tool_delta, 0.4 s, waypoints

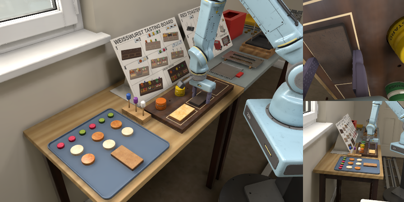R 193 610 914, -1 100 -1, -75 0 66, 57. Camera 647, 0 57 82, 100 0 0

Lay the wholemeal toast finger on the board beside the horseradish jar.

R506502481500500497506
